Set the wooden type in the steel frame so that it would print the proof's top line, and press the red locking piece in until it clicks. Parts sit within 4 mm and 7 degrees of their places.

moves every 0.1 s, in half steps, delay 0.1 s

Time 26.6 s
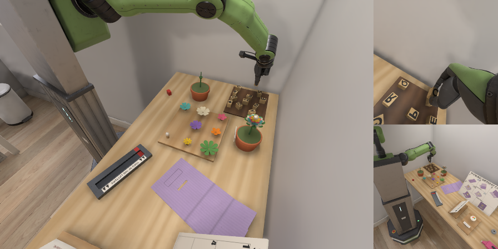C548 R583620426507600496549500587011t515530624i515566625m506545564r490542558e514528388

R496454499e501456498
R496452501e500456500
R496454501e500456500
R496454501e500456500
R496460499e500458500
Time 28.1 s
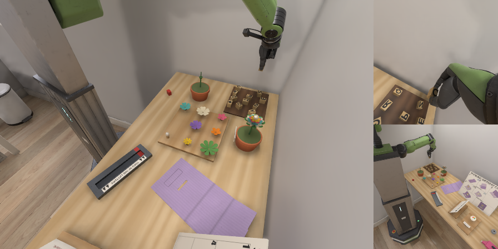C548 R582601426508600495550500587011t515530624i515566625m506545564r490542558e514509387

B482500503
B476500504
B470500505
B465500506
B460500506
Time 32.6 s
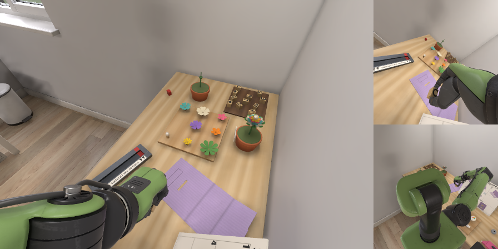C548 R479601284508600497535500594011t514529624i515566625m506545564r490542558e418509235

Rt502507498
hold
hold
R490498511498494499500
R482498521498486499500
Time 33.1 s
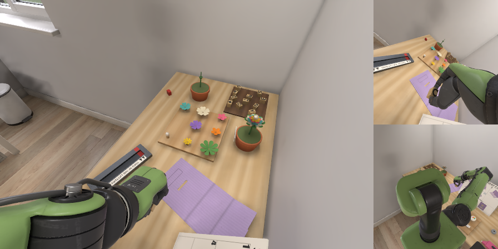C548 R479601284509600497534500594011t516529624i515566625m506545564r490542558e418509235

R473496529496478501500
R465494534496474501500
R457492538496470501500
R455492537496468501500
R453494536496468501500
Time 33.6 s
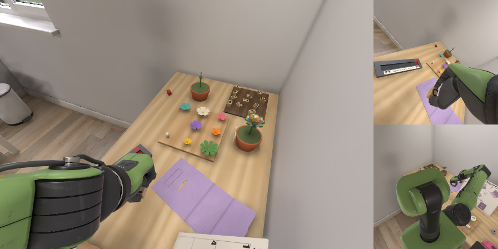C548 R470600293509599495512504599011t516529624i515566625m506545564r490542558e419505241

R454494535497468501500
R453494532497468501500
R451492530497468501500
R450492527497468501500
R448492526497468501500
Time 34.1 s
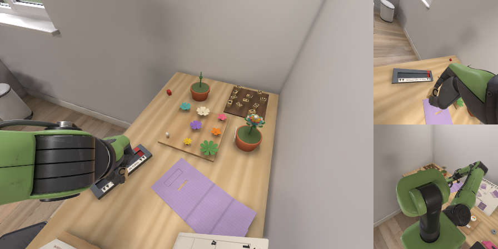C548 R458598302510599495481507598011t516529624i515566625m506545564r490542558e418501246

R449492524497468501500
R450492523497466501500
R449492518497466503500
R448492516497468503500
R448492516499468502500
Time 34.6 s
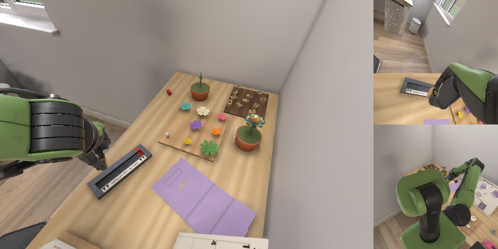C548 R445597308510599496454509589011t516529624i515566625m506545564r490542558e418498252

R450492514499468502500
R454494511499472504500
R461494508499476504500t500507499
R470496506501482504500
R478496503501486503500
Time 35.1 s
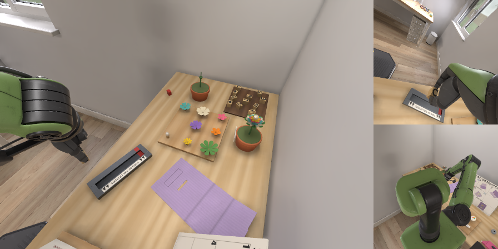C548 R432595312509600497430508571011t516529624i515566625m506545564r490542558e416493258

R487496502499492502500
R494498500
R498500499500500500500
R500500500
hold
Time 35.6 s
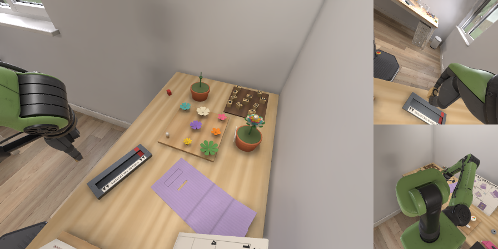C548 R429594312508600498427508568011t515529625i515566625m506545564r490542558e416493259

hold
hold
hold
R503500499
hold
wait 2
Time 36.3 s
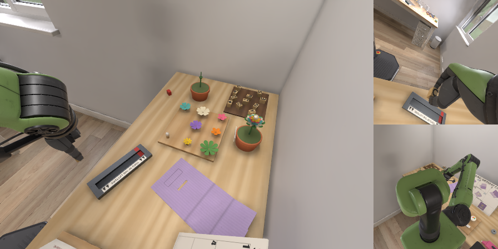C548 R430594312508600498427508568011t515529625i515566625m506545564r490542558e416493259

R497502501
R497512501e499512502
R500526500e499526502
R502538501e499538502
R502548501e499544502
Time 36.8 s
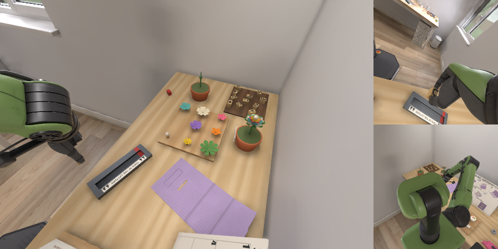C548 R430600312508600498427508568011t515529625i515566625m506545564r490542558e416498259

R499554502e501546503
R499552502e501546503
R499548502e499544502
R501548503e499544502
R501544503e499542502
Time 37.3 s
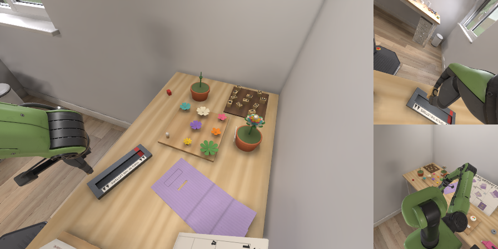C548 R429613312509600497427509568011t515529625i515566625m506545564r490542558e416511259

R501544503e499542502
R501544503e499544502
R501546503e499544502
R501546503e499544502
R499538502e500542500
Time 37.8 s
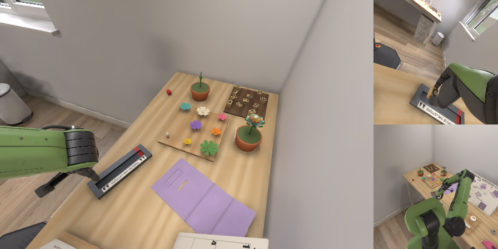C548 R430626312509600497427509568011t515529625i515566625m506545564r490542558e416523259

R499526502e498532499
Re500516500
hold
hold
hold
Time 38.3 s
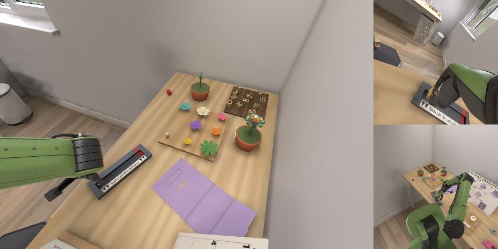C548 R430629312508600498427508568011t515529625i515566625m506545564r490542558e416527259

hold
R500504500
R498508499501500498500
R498512499501500496500
R496514499501500496500
R496516499499500496500
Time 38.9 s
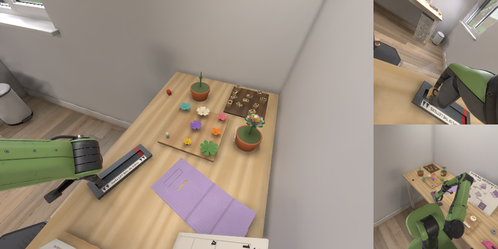C548 R429631312510599498427509568011t515529625i515566625m506545564r490542558e416528259

R496516499499500496500
R497512501499500496500
R497510501
R497506501499500497500
R497504503
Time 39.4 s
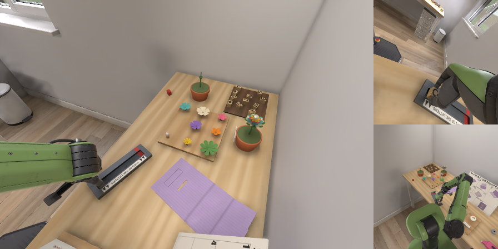C548 R429634312514599498428512568011t515529625i515566625m506545564r490542558e416529260

R495502502499502497500
R495504502
R496502501501500498500
R497504501503500499500
R499504497503500497500
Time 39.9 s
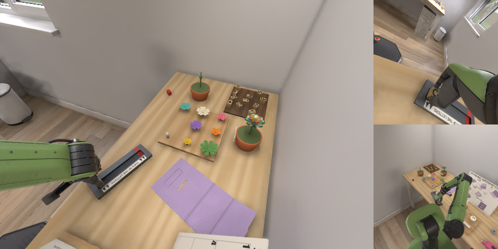C548 R428635312515599497428513568011t515529625i515566625m506545564r490542558e416529261

R498504495504500499500
R498506495505500498500
R498506495505500498500
R499504496
hold
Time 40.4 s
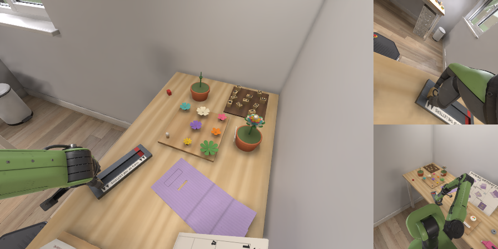C548 R428636312517599502429511569011t515529625i515565625m506545564r490542558e417530257

R499504497500500500500
hold
Rt501506499i501495499
Rt500502500i500498500
Rt500499500i500501500
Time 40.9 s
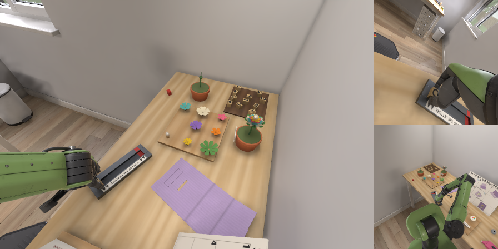C548 R428636312517599502429511569012t515528625i515565625m506545564r490542558e417530257

Rt500498500i500503500
Rt500497499i500504500
Rt500497499i500506500
Rt500497500
Ri500507501
